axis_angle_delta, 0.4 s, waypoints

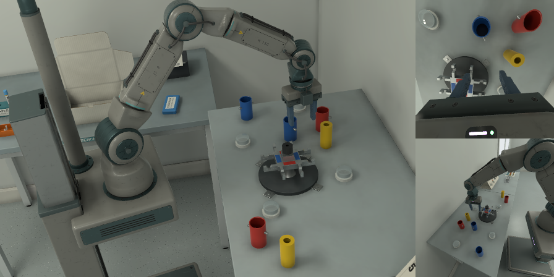R 615 -20 997, 1 1 -100, 100 -1 1, 62. Base. Camera 30 -1281 1976, 17 78 -60, 95 -30 -11

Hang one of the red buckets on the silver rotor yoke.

position: 6.2 5.3 -1.7; rotation: -0.02 0.00 1.00 34.1
base: 0.0 0.0 0.0
